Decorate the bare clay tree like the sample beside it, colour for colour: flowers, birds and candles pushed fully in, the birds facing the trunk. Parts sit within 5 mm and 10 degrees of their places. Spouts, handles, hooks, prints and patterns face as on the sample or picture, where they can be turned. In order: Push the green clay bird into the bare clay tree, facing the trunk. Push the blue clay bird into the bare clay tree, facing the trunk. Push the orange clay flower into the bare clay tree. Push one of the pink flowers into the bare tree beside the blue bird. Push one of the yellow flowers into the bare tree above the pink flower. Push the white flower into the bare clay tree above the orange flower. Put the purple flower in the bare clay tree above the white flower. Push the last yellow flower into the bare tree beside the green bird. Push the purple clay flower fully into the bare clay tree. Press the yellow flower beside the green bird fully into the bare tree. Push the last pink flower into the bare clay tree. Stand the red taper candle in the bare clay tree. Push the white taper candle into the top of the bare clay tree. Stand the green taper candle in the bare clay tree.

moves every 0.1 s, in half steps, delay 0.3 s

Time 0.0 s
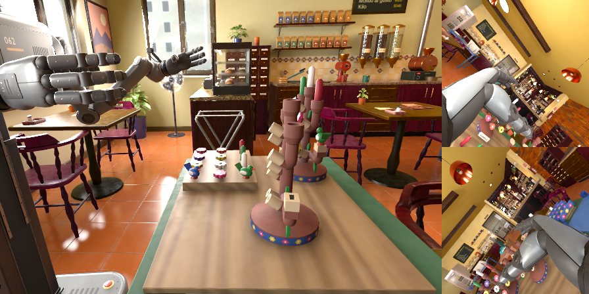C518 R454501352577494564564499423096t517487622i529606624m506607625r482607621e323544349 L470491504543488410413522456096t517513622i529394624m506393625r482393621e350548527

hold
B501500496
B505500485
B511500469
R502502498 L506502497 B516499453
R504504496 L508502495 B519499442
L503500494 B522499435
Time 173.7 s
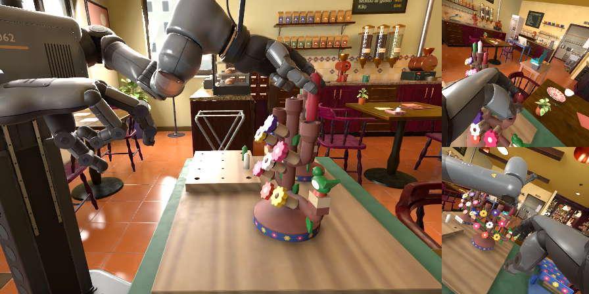C518 R468526329546584530585449514060t517509623i527585625m506585625r487540567e337509304 L542510360568561460447503415011t517469623i524442625m506441624r486457556e456511432

L504532496502500504500
L505536493
L506536495
L504526498
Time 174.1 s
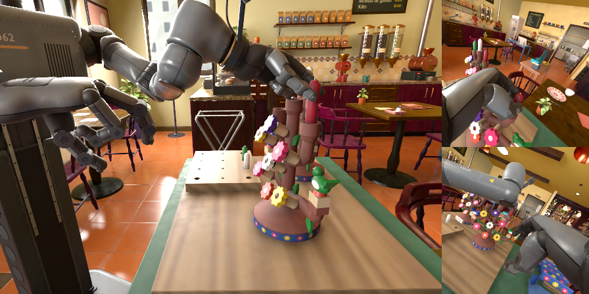C518 R467525329546584530585449514060t517509623i527585625m506585625r487540567e337509304 L541513360569561460447504415011t518469623i524442625m506441624r486457556e455512432

L504522498t503468486i498519492
L504514498
L504506500500500502500
L502504500e505498508
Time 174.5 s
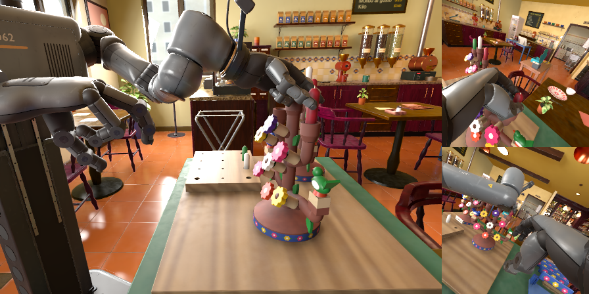C518 R467525329546584530585449514060t517509623i527585625m506585625r487540567e337509304 L542516359568561460447504415010t518469623i524442625m506441624r486457556e455513432

L502502500
hold
hold
L500502500500500500500t503475491i499515494m500511495
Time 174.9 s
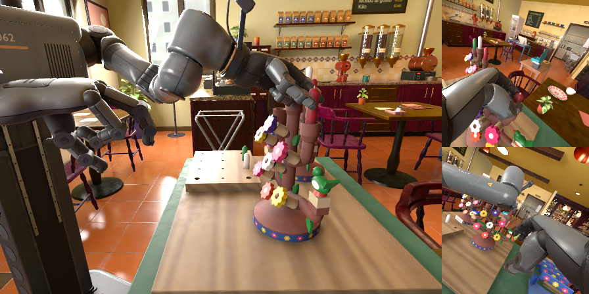C518 R468525329546584530585449514060t517509623i527585625m506585625r487540567e337509304 L542516359568561460447504415011t517469623i524442625m506441624r486457556e455513433

L500500500t501491498i500505499m500504499
Lt500501500i500499500m500499500
Lt500501500i500499500
Lt500501499i500498499m500498499
Lt500502500i500498500m500498500
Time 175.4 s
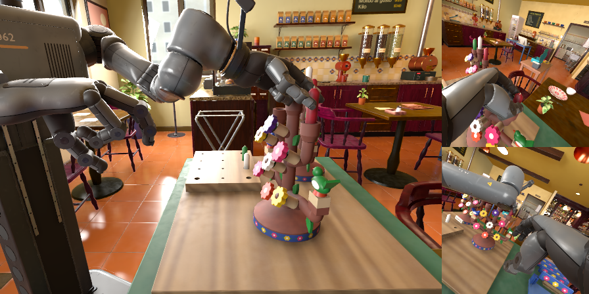C518 R468525329546584530585449513060t517509623i527585625m506585625r487540567e336509304 L542516359568562460447504415011t517469623i525442625m506441624r486457556e455512433

Lt500505500i501493500m500494500r500501502
Lt500507500i501490499m500491500r500501505
Lt500504500i501493499m500494500r500501505
Lt500501500r500501505
L498498502t500501500i500497500m500498501r500501505
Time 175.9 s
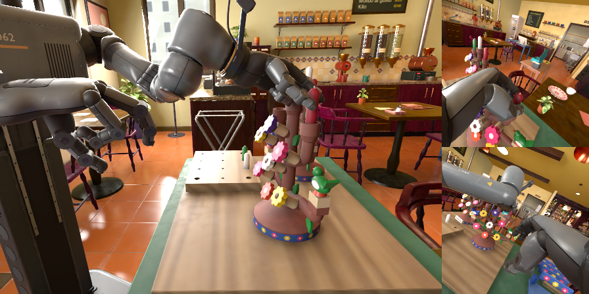C518 R468526329546584530585449513060t517509623i527585625m506585625r487540567e336509304 L542516359568562460447504415019t517473623i525438626m506437624r486457557e455512433

L491490507t500504500i500495500m500495501r500501504
L480482516r500501504
L469476533500496500500
L463472552500492498500
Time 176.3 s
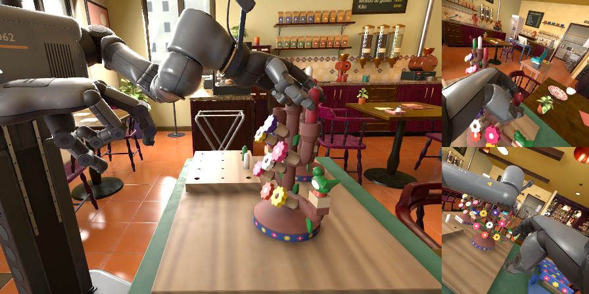C518 R468525329546584530585449513060t517509623i527585625m506585625r487540567e337509304 L541516359568562460447504415030t517477623i526430625m506431624r487459563e455513433

L463480572500492500500
L469492590500490500500
L474510599500490500500e500546572
L478524599500490500500e496546575
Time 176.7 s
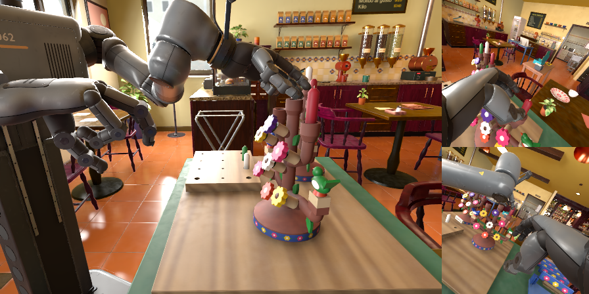C518 R468526329546584530585449513060t517509623i527585625m506585625r487540567e337509304 L536512365569561462449504414038t517480623i526426625m506426625r487460567e456517439

L480538597500488500500e486546574
L482546592500488500500
L479552587500488498500
L479558585500488498500e450556556
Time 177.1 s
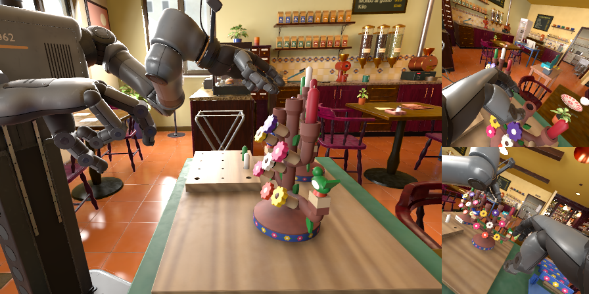C518 R468526329546584530585449514060t517509623i527585625m506585625r487540567e337509304 L529512387572561466455504411038t517481623i526426625m506426625r487460567e456527454

L480562581500490500500e430564542
L480566577500490500500e432552545
L478568575502488500500e432544545
L478570573502488500500e430538542
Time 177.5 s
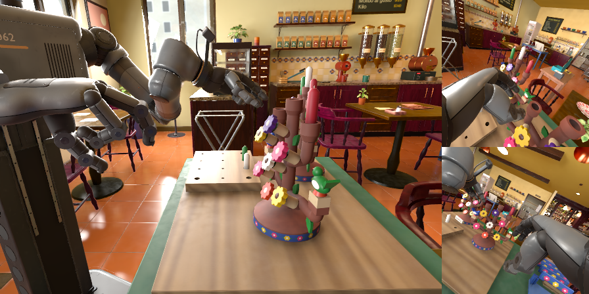C518 R468526329546584530585449514060t517509623i527585625m506585625r487540567e337509304 L524524406575560472462504407038t517481623i526426625m506426625r487460567e448538468

L477576567500488500500
L478578563500490498500
L480580560500490498500
L482582556500490500500e454508545
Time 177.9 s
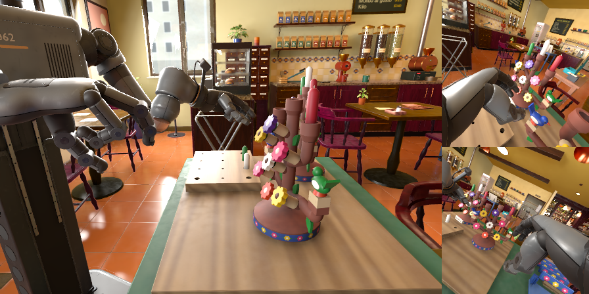C518 R468525329546584530585449514060t517509623i527585625m506585625r487540567e337509304 L519539423577560478469505405038t517481623i526426625m506426625r487460567e432549478

L487584550500490500500e464504536
L494580541500490500500e472504525
L503562524500492500500e485502510
L509540511
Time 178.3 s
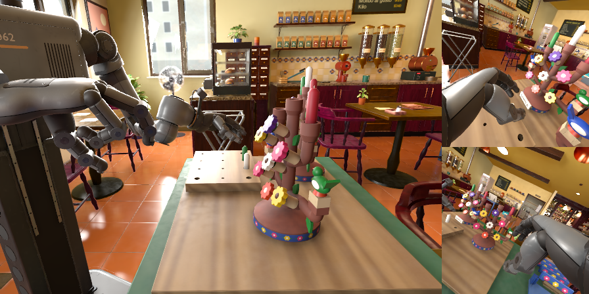C518 R468525329546584530585449514060t517509623i527585625m506585625r487540567e337509304 L515556436579560484476505403038t517481623i526426625m506426625r487460567e420552488

L506522503
L504508500
hold
hold
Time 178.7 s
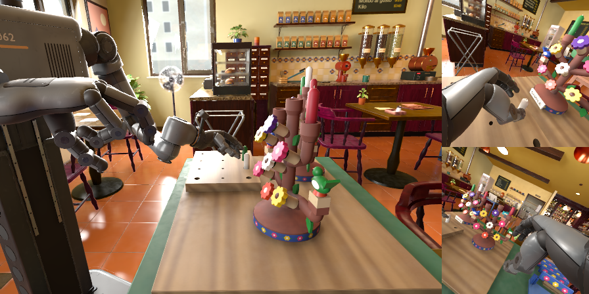C518 R468525329546584530585449514060t517509623i527585625m506585625r487540567e337509304 L515570443580559488482505402038t517481623i526426625m506426625r487460567e416553491

hold
L508506499t500495500i500505500m500506500
L516512496498498500500
L520514496t500495500
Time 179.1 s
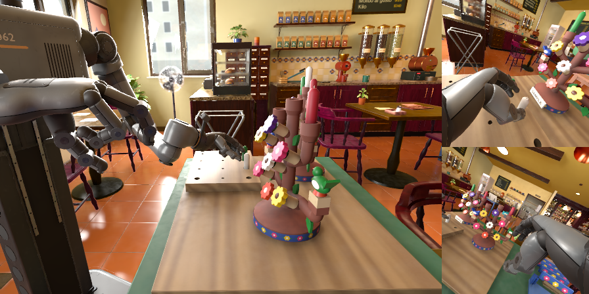C518 R468526329546584530585449514060t517509623i527585625m506585625r487540567e337509304 L515571443580559488482505402038t517481623i526426625m506426625r487460567e416553491

L520514496t500496500i500505500m500506500
L518514496t500497500i500505500m500506500
L516510496t500497500m500506500
L508506499t500497500i500505500m500506499
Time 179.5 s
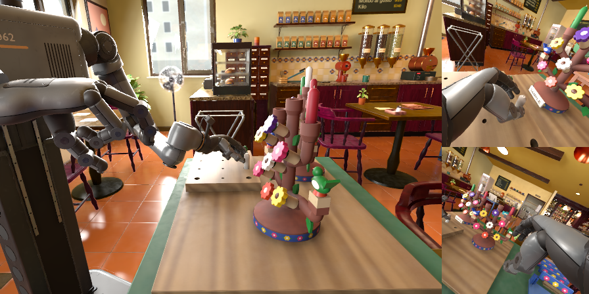C518 R468526329546584530585449513060t517509623i527585625m506585625r487540567e336509304 L519574442580559488483504402028t517476623i526431625m506432625r487460567e418553489

L502502500t500497500i500505500m500506500
Lt500496500i500505500m500505500
Lt500501500i500505500m500499500
Li500505500m500499499
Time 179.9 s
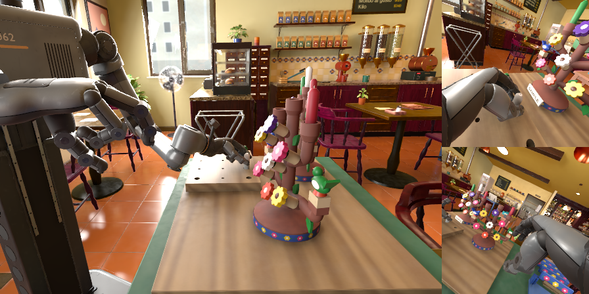C518 R468526329546584530585449513060t517509623i527585625m506585625r487540567e336509304 L521576442580559488483504402018t517473623i525436625m506439625r487460567e420552488

Li500503500
Lt501486497i500505498m500508497r500500499
Lt502473492i499509496m500514495r500500497
Lt502477493i499508497m500512496
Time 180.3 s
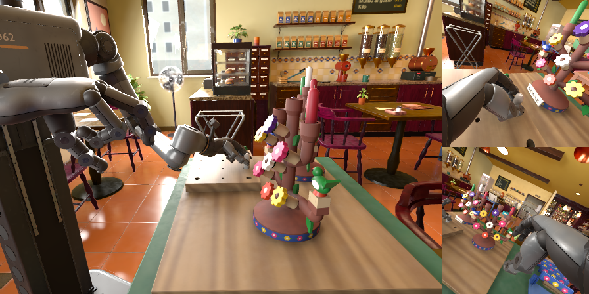C518 R468525329546584530585449514060t517509623i527585625m506585625r487540567e337509304 L521576442580559488483504402017t517473624i525441625m506439625r487460567e420552488

Lt502478493i499509496m500512495r500500497
Lt502478492i499511496r500500497
Lm500513494r500500497
L500498500r500500497
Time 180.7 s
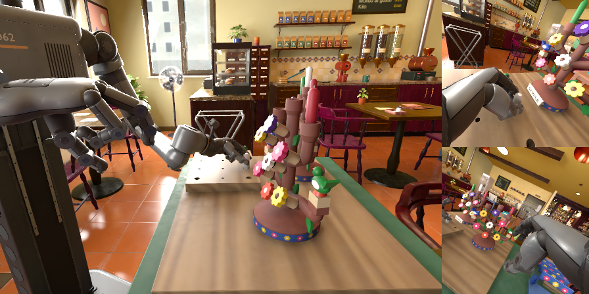C518 R468525329546584530585449514060t517509623i527585625m506585625r487540567e337509304 L521576442580559488483504402012t517470623i525441625m506441625r487460564e420552488

L500488500r500500497
L500474500
L500462500r500499497
L500452500e511496505
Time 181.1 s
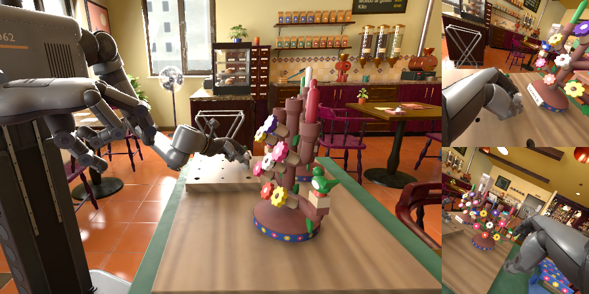C518 R468526329546584530585449514060t517509623i527585625m506585625r487540567e337509304 L521575442580559488483504402012t517469623i525441625m506441625r487460561e420552488

L497444492t503475491i499512495m500515493e514496499
L492436481t503472489i499514494m500516492r500499499e517498486
L488424463500500500500t504469487i499515493m500518491e512504461
L487416451r500499499e510506439
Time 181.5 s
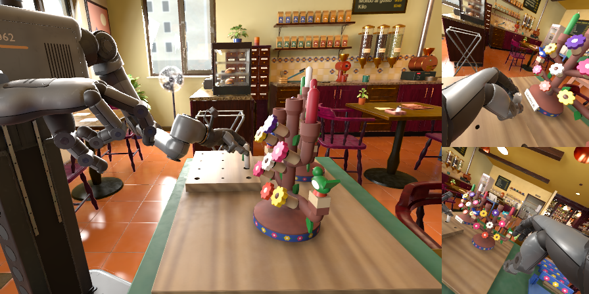C518 R468526329546584530585449514060t517509623i527585625m506585625r487540567e337509304 L521568441580559488482504402012t517469623i525441625m506441625r487459558e421552488

L490412445500500500500t503476491i499511496m500514493r500499499e515502428
L494414440t502479493i499510497m500513494
L497418438500502500500
L501420436498502500500i499511496
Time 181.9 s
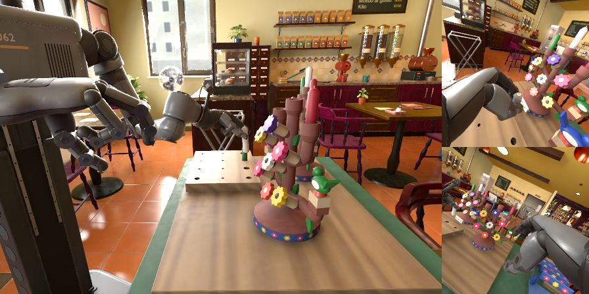C518 R468525329546584530585449514060t517509623i527585625m506585625r487540567e337509304 L519549432579560488482503402011t517469623i525442624m506441625r486458557e424553480

L507420433
L511422430
L515424428500502502500e549452430
L521426429e547444433
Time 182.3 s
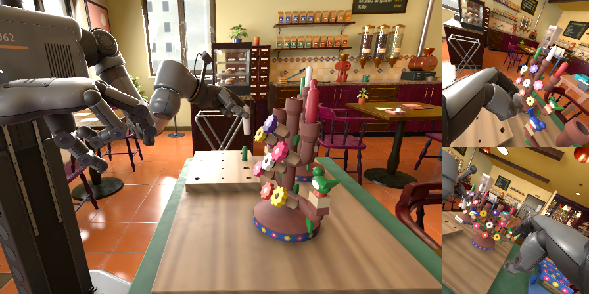C518 R468525329546584530585449514060t517509623i527585625m506585625r487540567e337509304 L519531418579560486481502402011t517469623i525442625m506441625r486457556e431549465

L527430429e541440433
L531432428498502500500t502475490i499512495m500514492
L537434428t503472489i499513495m500516492
L541440427t503469487i499515494m500517491
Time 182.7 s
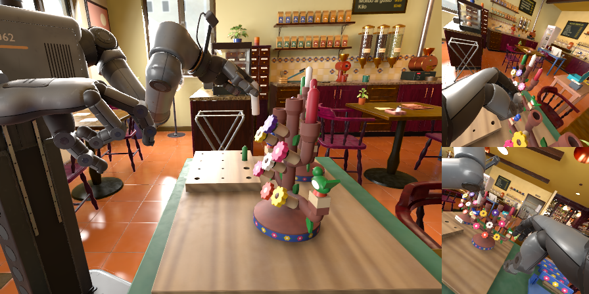C518 R468526329546584530585449513060t517509623i527585625m506585625r487540567e336509304 L522516404578561486481502402011t517470623i525442624m506441625r486457556e442539449

L545452429m500517491
L545466435498504500500
L537490454e513446474
L525510473e514470495
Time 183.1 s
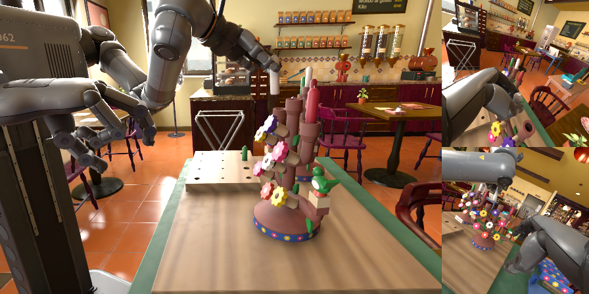C518 R468526329546584530585449513060t517509623i527585625m506585625r487540567e337509304 L530502389578561486481502402011t517469623i524442624m506442625r486457556e449523434

L515514490e508490503
Lt502473489i499513494m500516491
L500502500t501479493i499510496m500513493
hold
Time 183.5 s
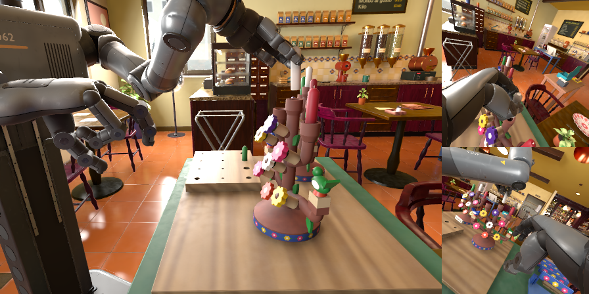C518 R468526329546584530585449513060t517509623i527585625m506585625r487540567e336509304 L538498378578561485480501402011t517469623i525442624m506441625r486457556e452510427

hold
hold
L502504500505500506500
L502508500509500511500
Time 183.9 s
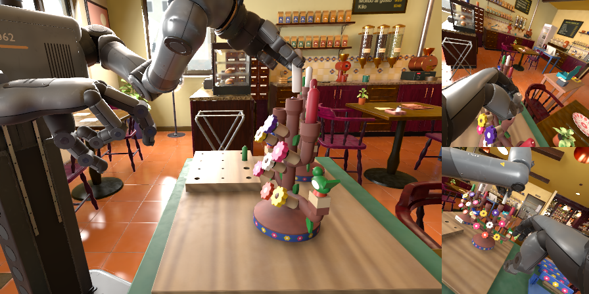C518 R468526329546584530585449514060t517509623i527585625m506585625r487540567e337509304 L539500377578561484480501402011t517470623i525442624m506441624r486457556e452510427

L500512500509500509500
L500516500
L500516500
L500516500
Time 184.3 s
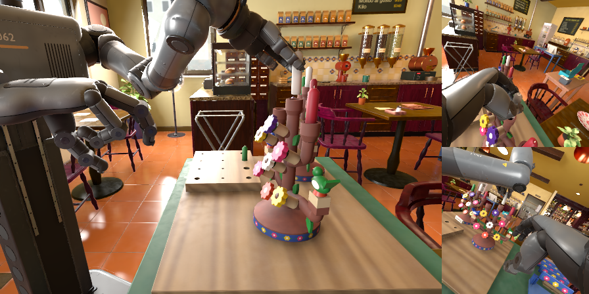C518 R468526329546584530585449514060t517509623i527585625m506585625r487540567e337509304 L539501377575565487479504402011t517470623i525442624m506441624r486457556e452508426

L502518500500500502500
L502522498
L504532496500500504500t501475491i499511496m500514493
L508538495t502472489i499512495m500516492
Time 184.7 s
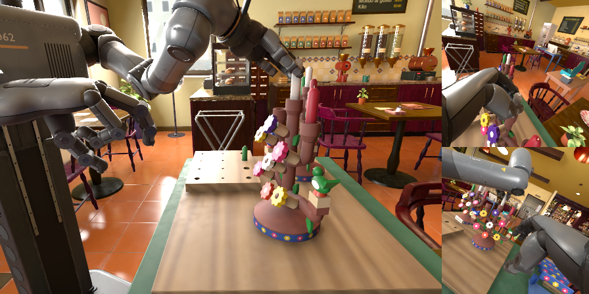C518 R468526329546584530585449514060t517509623i527585625m506585625r487540567e337509304 L539504377574566488479505402011t517470623i525442624m506442624r486457556e452509426

L510542495501500506500t502470487i499513495m500517492
L511544493e502504504
Li499510496m500518491
Lt502471488i499512495m500517493
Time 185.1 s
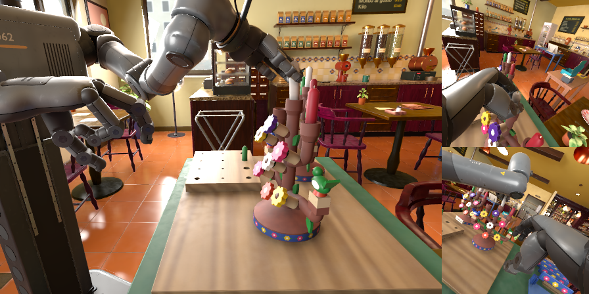C518 R467525329546584530585449514060t517509623i527585625m506585625r487540567e337509304 L538507377574566488480505402009t518468623i524445623m506441623r486457556e451510426

L506518497500500502500
L504510498
L504508498500502500500
L504506498
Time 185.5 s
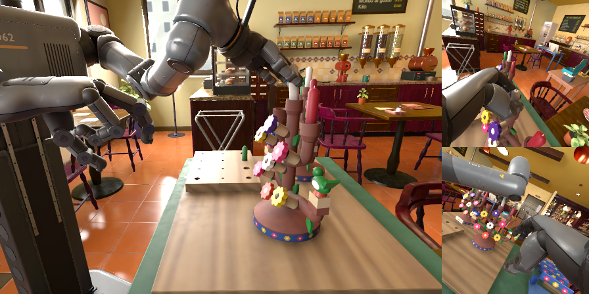C518 R467525330546584530585449514060t517509623i527585625m506585625r487540567e337509304 L539509377573567488480505402008t519467623i524444623m506440623r486457556e452510426

hold
L504504498
hold
hold
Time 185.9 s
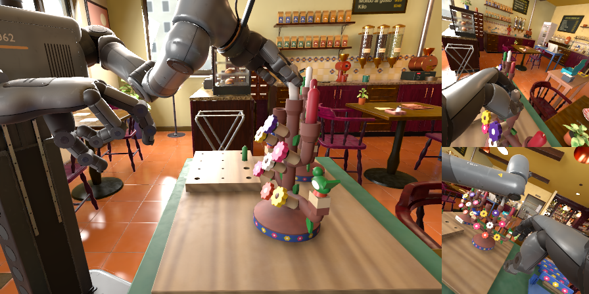C518 R467525329546584530585449514060t517509623i527585625m506585625r487540567e337509304 L539509378573567488479505402008t519467623i524444624m506440624r486457556e452511427

hold
L502502498t501485495i499506498m500509497
L500500500500500500500t500499500i500501500m500501500
L500500500t500501500i500499500m500499500
Lt500501500i500498500m500498500
Lt500501500i500498500m500498500
Lt500502500i500497500m500498500
Lt499507500i501491500m500493500r500501504
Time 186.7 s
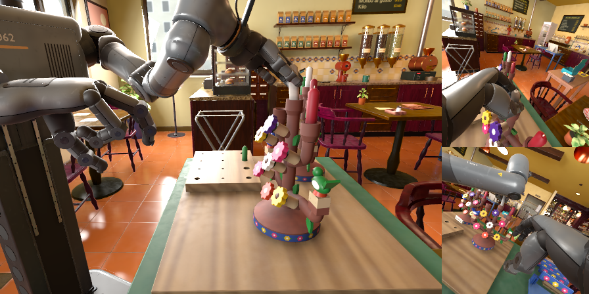C518 R468525329546584530585449513060t517509623i527585625m506585625r487540567e336509304 L538508378573567488479505402011t519469623i524443624m506439624r486457556e452511427

Lt498507500i501491500m500493500r500503506
Lt498505500m500495500r500502507
Li500496500r500501506
Lt499500500r500500505
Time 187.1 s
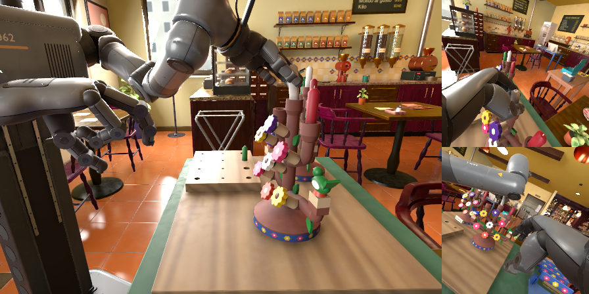C518 R468525329546584530585449513060t517509623i527585625m506585625r487540567e336509304 L539508377573567488479505402021t519473623i525437624m506434624r487458558e452511427

L500498502e505498506
Le505498506
L500500502
hold
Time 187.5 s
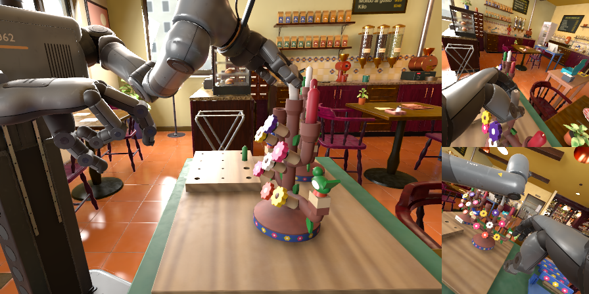C518 R468525329546584530585449513060t517509623i527585625m506585625r487540567e336509304 L539508377573567488479505402028t517476623i526431624m506431624r487460565e452511427

hold
L498498502497500494500
L494494503495500486500
L492494505490500481500
L493492507490500479500
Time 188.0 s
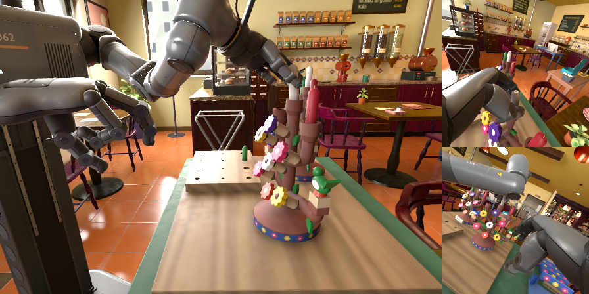C518 R468526329546584530585449514060t517509623i527585625m506585625r487540567e337509304 L539508378573567488479505402028t517476623i526431624m506431624r487460566e452511428

L495492507492500481500
L494496503495500486500
L496498500495500492500
L498498500498500496500
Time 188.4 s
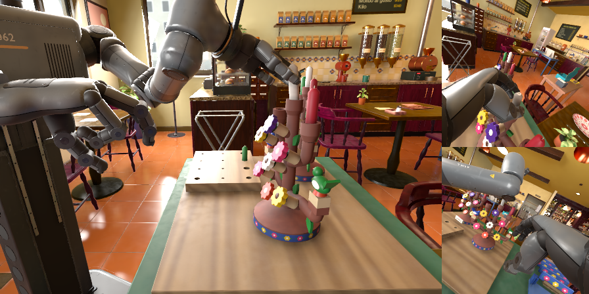C518 R468526329546584530585449514060t517509623i527585625m506585625r487540567e337509304 L538507378581556484480502402028t517476623i526431624m506431624r487460566e452516431

hold
hold
L502500500498500498500t500498500i500501500m500503500
L500502498498498496500t500496500i500503500m500505500
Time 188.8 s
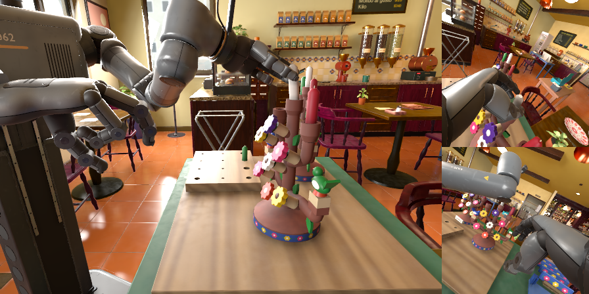C518 R468526329546584530585449514060t517509623i527585625m506585625r487540567e337509304 L537506379585550482479500402028t517476623i526431624m506431624r487460566e452518433

L500502498
Lt500496500i500503500m500505500
Lt500502500i500503500m500505500
Lt500502500i500503500m500505500
